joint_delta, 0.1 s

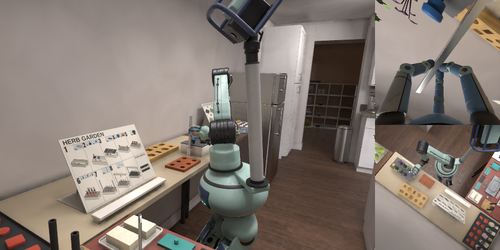R joints 114 44 141 116 96 90, 3 -461 175, 64 -77 -2, 77 64 -1, 8, tips 0 -15 146, 5 9 143, -5 9 143. Torso joints 275. Base. Camera 411 1024 517, -25 -95 -19, -97 24 3

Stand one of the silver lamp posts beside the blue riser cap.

R498513497500504490510t500528482i478481479m522482480 B500500500
